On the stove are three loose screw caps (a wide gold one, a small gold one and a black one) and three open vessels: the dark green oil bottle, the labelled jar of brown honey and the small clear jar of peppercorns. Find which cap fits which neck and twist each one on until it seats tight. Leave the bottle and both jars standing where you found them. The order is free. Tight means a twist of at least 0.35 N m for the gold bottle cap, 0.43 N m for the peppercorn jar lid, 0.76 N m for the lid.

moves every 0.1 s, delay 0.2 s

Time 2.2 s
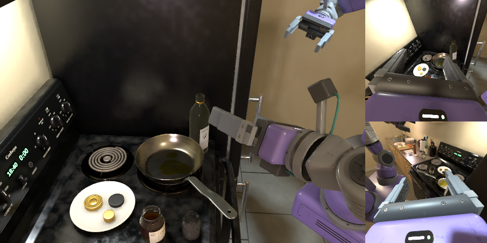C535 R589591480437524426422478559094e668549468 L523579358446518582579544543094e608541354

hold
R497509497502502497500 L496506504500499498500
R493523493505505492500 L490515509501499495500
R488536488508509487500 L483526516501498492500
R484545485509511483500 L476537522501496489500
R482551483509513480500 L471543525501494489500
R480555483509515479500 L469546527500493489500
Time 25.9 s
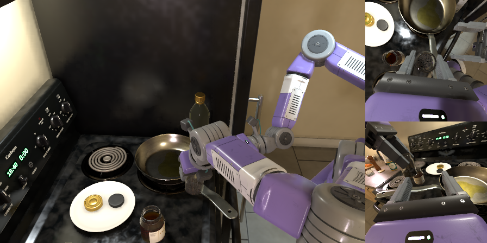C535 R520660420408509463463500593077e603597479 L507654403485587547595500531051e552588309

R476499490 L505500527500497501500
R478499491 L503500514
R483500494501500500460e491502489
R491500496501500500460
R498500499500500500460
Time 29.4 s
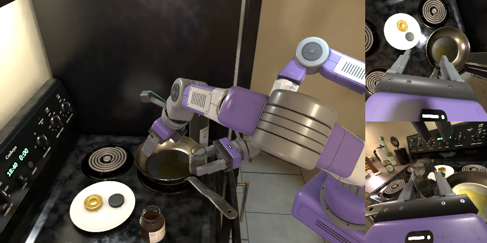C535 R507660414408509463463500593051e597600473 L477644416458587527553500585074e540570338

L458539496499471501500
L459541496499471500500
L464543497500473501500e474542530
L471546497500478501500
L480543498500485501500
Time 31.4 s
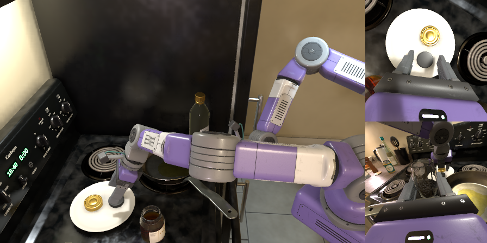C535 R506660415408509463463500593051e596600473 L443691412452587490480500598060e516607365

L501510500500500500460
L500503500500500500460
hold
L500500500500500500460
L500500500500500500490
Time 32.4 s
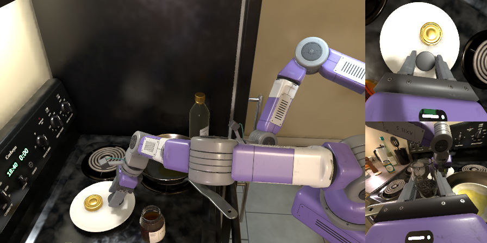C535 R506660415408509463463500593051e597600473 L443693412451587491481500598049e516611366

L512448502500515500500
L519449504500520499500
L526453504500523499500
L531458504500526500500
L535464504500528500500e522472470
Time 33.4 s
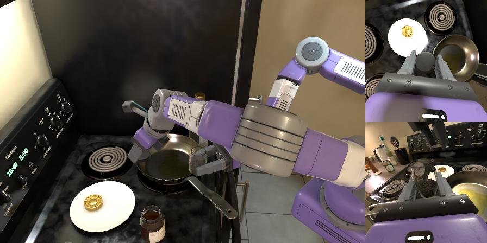C535 R506660414408509463463500593051e597600473 L470648416459586529559501581049e533577341

L551482503500526499500e515502474
L555488503500523499500
L554496503501517500500
L549504502501512499500
L532511501500507499500
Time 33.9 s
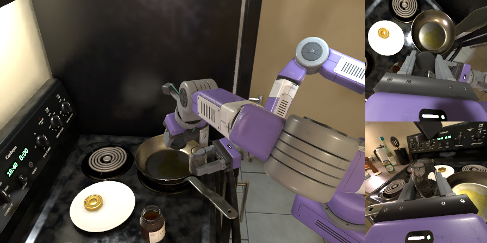C535 R506660414408509463463500593051e597600473 L497639418477587544589501545049e544574327

L515514501
L505510501
hold
hold
hold
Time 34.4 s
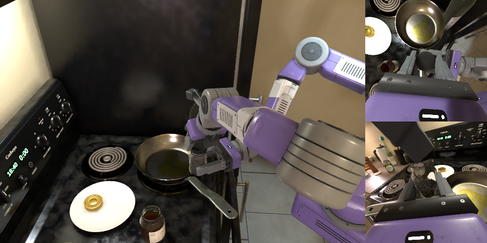C535 R506660415408509463463500593051e597600473 L509644418481587546593500537049e547573324

hold
hold
hold
L500504499
L500508499
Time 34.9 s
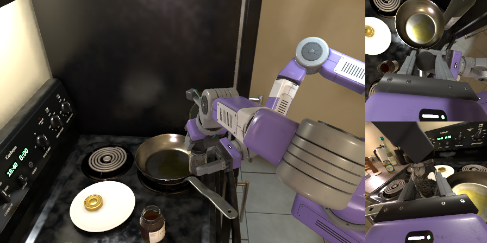C535 R506660415408509463463500593051e597600473 L509644418481587546593500537049e547573324

L500508500
L500507500
hold
L500501500
hold
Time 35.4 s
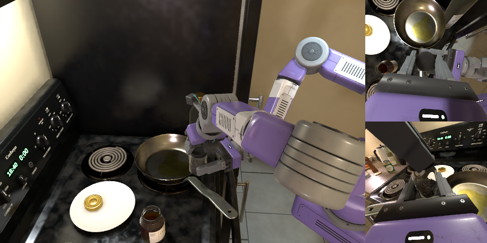C535 R506660415408509463463500593051e597600473 L509647418482587546593500537049e547574324

hold
L500501500
L500502500500500500514
hold
hold
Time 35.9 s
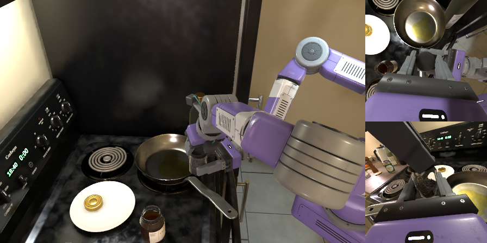C535 R506660414408509463463500593051e597600473 L509648418481587546593500537049e546574325

hold
hold
hold
L500500500499499499500
L500502499493494494500
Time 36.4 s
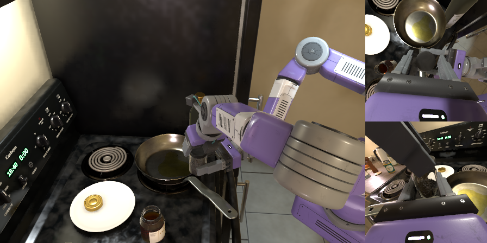C535 R506660415408509463463500593051e597600473 L509648418481587546593500537063e546574325

L501503498486488488500
L502503498480483486500
L502502497478480486500
L502501496479481488500
L501500496482484492460
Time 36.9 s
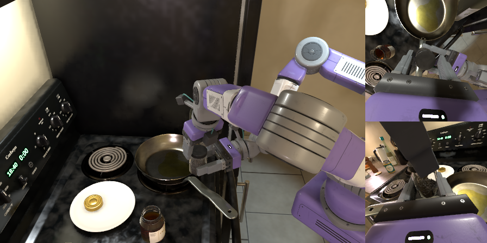C535 R506660415408509463463500593051e597600473 L510649417491597522583495556063e542569336

L501500498489491496460
L501500500496498499460
L500500500500500500500
hold
L500500500500500500460
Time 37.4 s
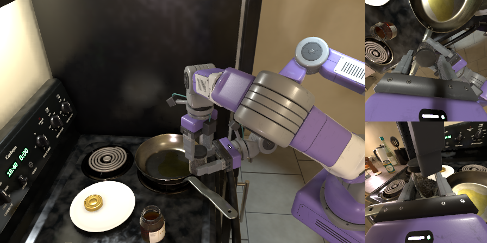C535 R506660415408509463463500593051e597600473 L510649416500600499570501571061e536569349

L500500500500500500490
L500500500500500500490
L500500500500504500490
L500500500500520500500
L500501500500538500500e492513493
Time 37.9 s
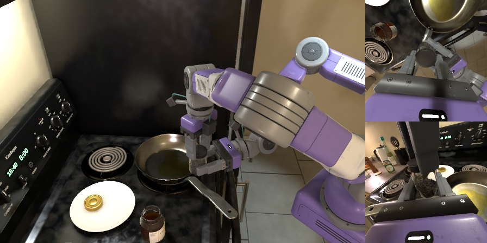C535 R506660415408509463463500593051e597600473 L510649416500600500570500571049e536569349

L500501500500546500500
L500501500500547500500
L500500500500547500500
L500500500500547499500e491517494
L500501500500547499500
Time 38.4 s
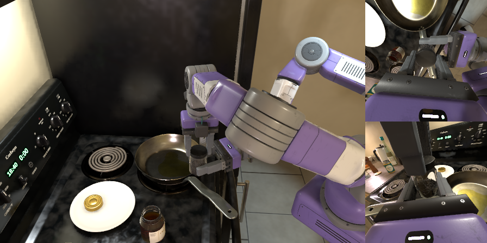C535 R506660415408509463463500593051e596600473 L510649416500600500600500504049e533574347

L500501500500547500500
R500499500500500501500 L500501500500547500500
L500501500500547500500e492517496
L500501500500546500500
L500501500500547499500
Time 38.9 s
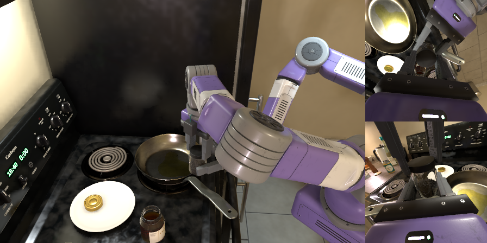C535 R506660415407509463463500593051e597600473 L510649416500600500565500424049e529582344

L500501500500547499500
L500501500500546500500
L500501500500540500500e495514499
L500501500500534500500
L500501500500528499500
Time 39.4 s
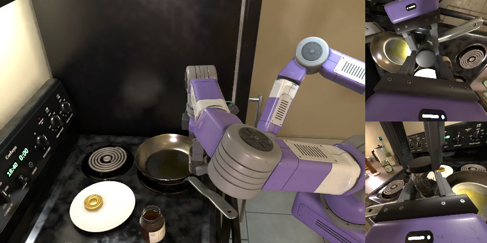C535 R506660415407509465465500594051e596600472 L510650416500600500485500401049e526590343

L501501500500525500500
R501499499 L501500500500520500500
L501500500500515500500
L500500500500512500500
L500501500500511500500
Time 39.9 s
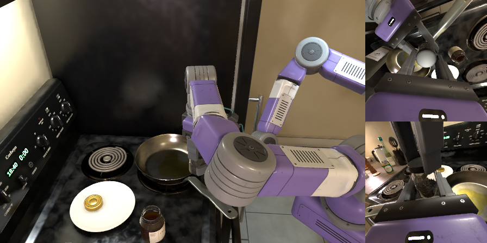C535 R506660415407509465465500594050e596600472 L510650416500600500447500415050e524594342

L500501500500508500500
hold
hold
R501499499500497500540
R501499499500497500540
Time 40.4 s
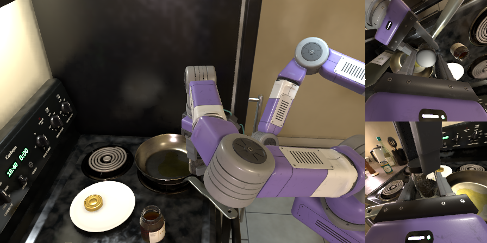C535 R506660415406509466466500594050e596600472 L510650416500600500439501421049e524595342

R500499498499496501540 L500500500
R500499499499496501540
R501501501500498500528
hold
hold
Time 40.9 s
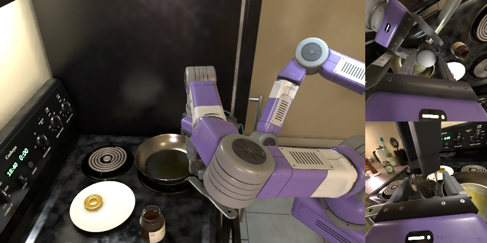C535 R506660415407508464464500593088e596600473 L510650416500600500436500423049e524595342

hold
R501500500
R508498504
R517497508 L500499498
R520497509 L499499489
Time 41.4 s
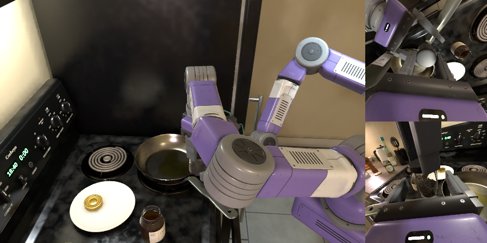C535 R507660415407509463463500593094e597600473 L510650416500600500437500423049e524595342

R517497508 L496500477500501500500e507503480
R509498504 L493500466500502500500e511505472
L492500459500502500500
L492501457500502500500
L493504459499502500500
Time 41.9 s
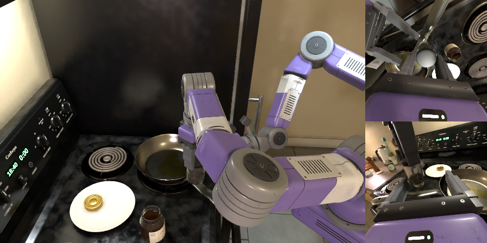C535 R515659419407509463463500593094e601597478 L508650405500600501435500424049e527596334

L494516466499503500500
R500500500 L495528474500503500500
L497540485500504500500e503524488
L499547496500504500500e497528495
L500545500500503500500e496524499
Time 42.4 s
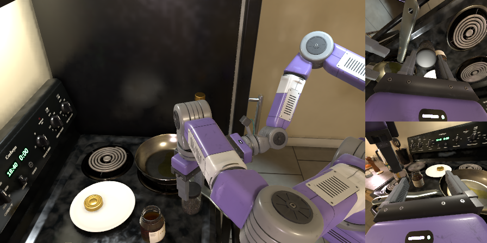C535 R515659419407509463463500593094e601597478 L505659386500600500431500427049e536600318

L501538501500503500500e497522499
L501527500
L500518500
L500513500
L500510500500500500521
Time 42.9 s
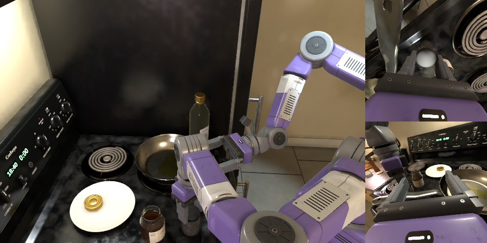C535 R515659419407509463463500593094e601597478 L505680385500600500428500431049e535613317

L500506500
hold
hold
hold
hold
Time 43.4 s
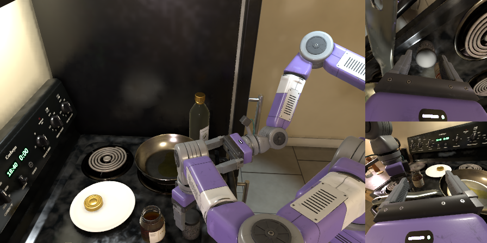C535 R515659419407508463463500593094e601597478 L505684386500600500428500431070e534616317

L500497500500499500500
L500487500501494501500
L499475500502486501500e504488497
L497467501504473501500e507487493
L493465501506462502522e509484492
L488476499508454501500e510488491
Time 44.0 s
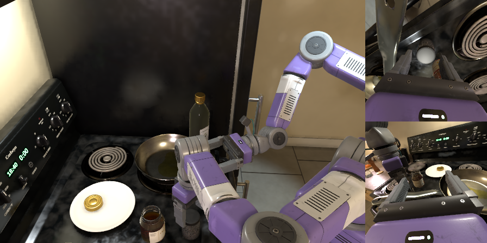C535 R515659419407508463463500593094e601597478 L505678386499600502435501424070e536612316

L485489499510450500500e509497491
L483497499511449499500e508503491
L482500499512449498500e507506492
L483501499513449497500e508506491
L483502499514450495500e507508492
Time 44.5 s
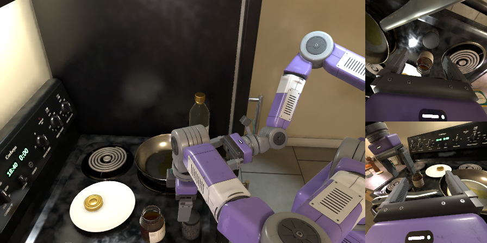C535 R515659419407508463463500593094e601597478 L498667385491599514517515403092e540608312

L483502499516450494500e506509494
L482502499516450493500e507511492
L483502499517452491500
L483502499519452489500
L483502498519453488500e507513493
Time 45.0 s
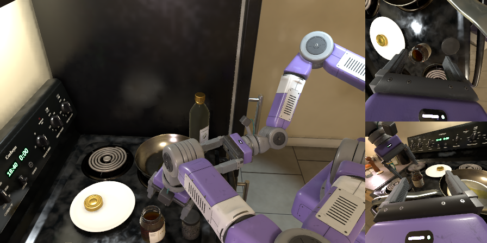C535 R515659419407509463463500593094e601597478 L488668385480594527589529465092e544613308

L484501498519457488500e504515496
L487501499515465490500e504511497
L491501500511475493500e502507498
Re499497497 L495500500506487496500
hold
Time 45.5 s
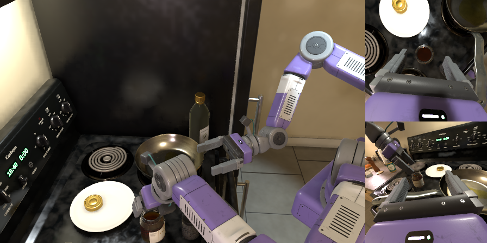C535 R515659419407509463463500593094e601597478 L480669384472588539586506550092e547620306

hold
hold
hold
hold
hold
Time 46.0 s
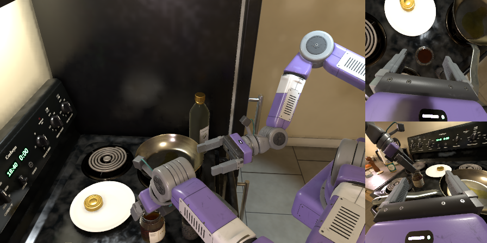C535 R515659419407508463463500593094e601597477 L478669384470587540580500560092e547620305

L497510504
L495521508
L495527507e495518505
L497528504e497519504
L499525502e499516503
L500520501
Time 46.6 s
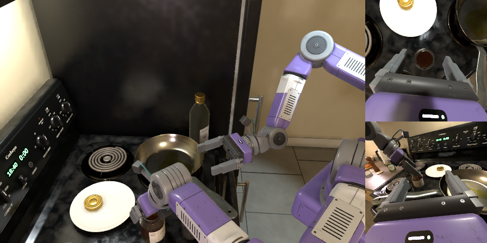C535 R515659419407508463463500593094e601597477 L477676386470587540580500560092e545625307

L500511500
L500504500
L500500500
L500499500500500500460
L500499500500500500460
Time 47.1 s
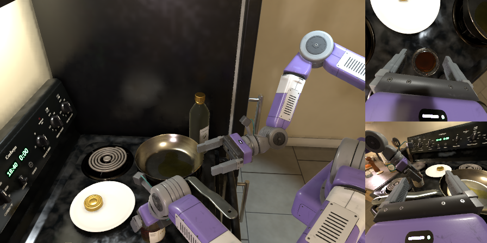C535 R515659419407508463463500593094e601597477 L476685387470587540580500560092e545630308

L500500500500500500460
L500500500500500500460
L500500500500500500460
L500500500500500500490
L500494500500500500490
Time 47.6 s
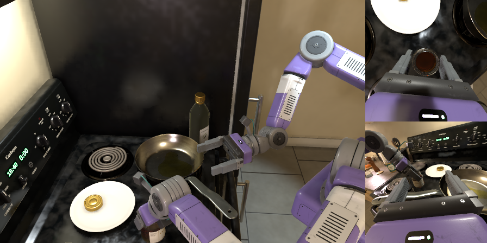C535 R515659419407508463463500593094e601596477 L476685387470587540580500560068e545630308

L500482500500501500490
L500465501500502500500
L501450500500503500500e499478499
L503444502501504501500e499475499
L505445505501505501500e499472501
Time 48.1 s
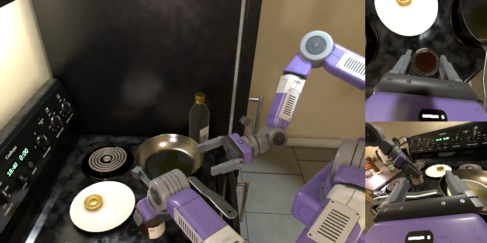C535 R515659419407509463463500593094e601597477 L476678387471587540581500559068e544625308

L513454514500506500500e496476505
L523468527500507500500e494482507
L531482535500507500500e493490507
L534493536500506500500
R496500498 L534499536500506500500
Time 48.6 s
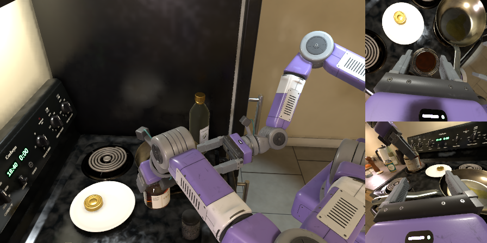C535 R515659419407509463463500593094e601597477 L482652393475587543587500550068e543612309

R488500495 L533500535500507500500
R480500493 L529499531501506500500
R476500491 L523499524501504500500e491499510
R477500490 L514499515500503500500
R481500492 L506499506
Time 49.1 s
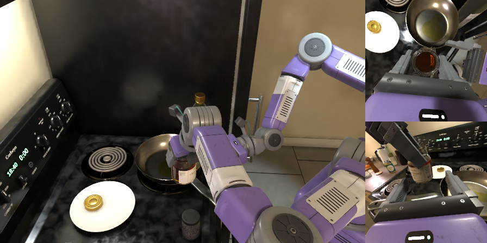C535 R510659417407508463463500593094e599598475 L500651413480587546592500539068e537608316

R487499495
hold
R499500499
R500500500500500500460
R500500500500500500460
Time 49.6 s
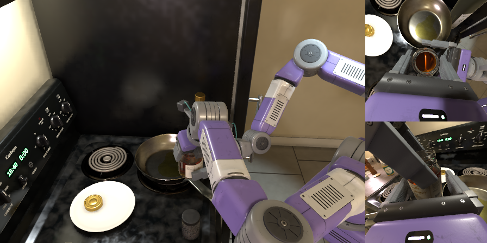C535 R501658413407508463463500593094e595601470 L504651417482587546593500537068e535608318

R501500500500500500460
hold
R500500500500500500460
R500500500500500500460
R500500500500500500490
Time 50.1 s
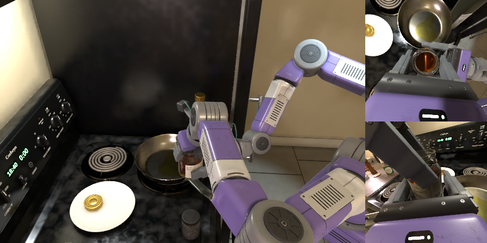C535 R501659413407509463463500593077e595601470 L504651417482587546593500537068e535608318

R500500500500500500490
R500500500500500500490
hold
hold
hold
hold
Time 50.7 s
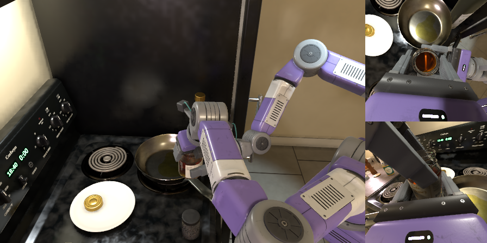C535 R501659413407508463463500593069e595601470 L504651417482587546593500537068e535608318

L501500500500500500524
hold
R500499500
hold
hold
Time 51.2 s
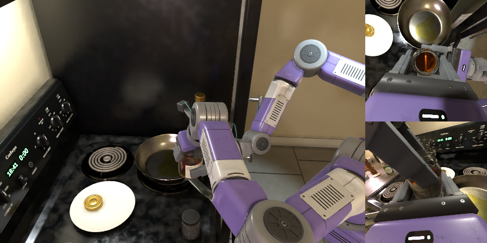C535 R501659413407509463463500593069e595601470 L504651417482587546593500537068e535608318

hold
hold
hold
hold
hold
L500493500
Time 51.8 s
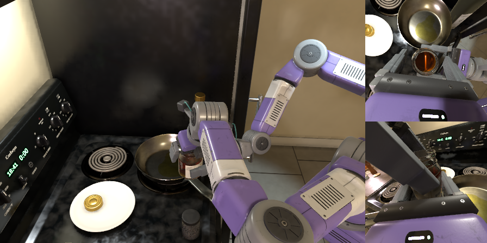C535 R501659413408509463463500593069e595601470 L504651417482587546593500537092e535608318

L500481500
L493471499500498500500
L480465498500494500500
L464472498500490500500e495486511
L449488497500486500500e490495515
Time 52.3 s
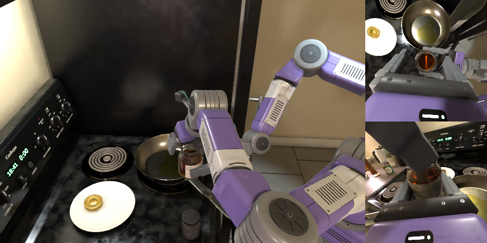C535 R501659413408509463463500593069e595601470 L501642417480587546592500539092e535604319

L441504495500484500500e487502518
L440514495500484500500
L443522495500484501477
L446528496500485501500
L448533496500487501500
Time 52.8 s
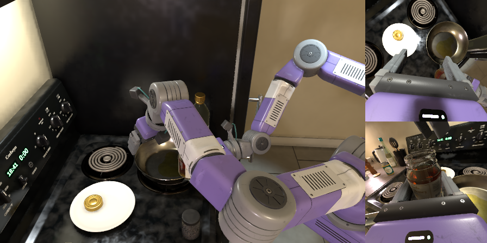C535 R501659413407509463463500593069e595601470 L472640414470587539578499563092e530601327

L449535495500487501500
L451537495500487501500e486524525
L452538496500487501500e487527528
L456540497500489501500
L463544497500490501500
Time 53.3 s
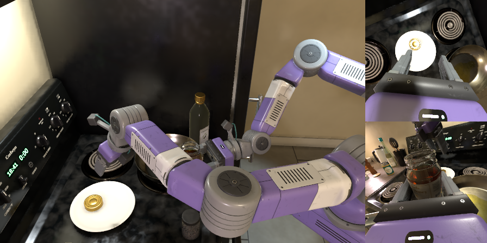C535 R501659413407509463463500593069e595601470 L444659411461587530560499580069e521611340

L474543498500492501500
L487533499500496501500
L495520499500498501500
L499509500
hold
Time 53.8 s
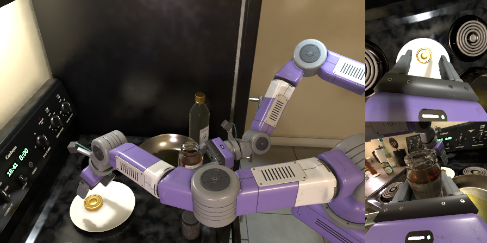C535 R501659413407509463463500593069e594601470 L429679409457587524548499588069e517623354

hold
hold
hold
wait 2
L496512502
L493523503
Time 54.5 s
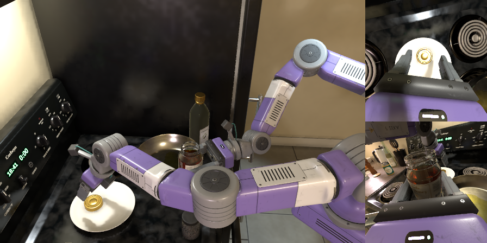C535 R501659413408509463463500593069e595601470 L429680409456587524547500588069e517624354

L493529503
L494527502
L498523501
L500517501500500500460
L500510500500500500460
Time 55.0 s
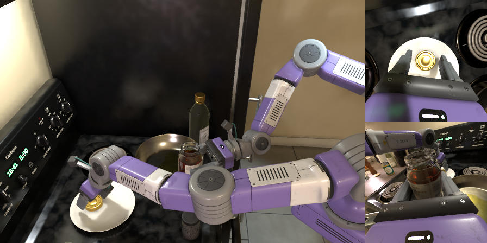C535 R501659413408509463463500593069e594601470 L426693411456587524548499588069e517631361

L500503500500500501460
hold
L500499499500500500460
L500499500500500500490
L501498501500500500490
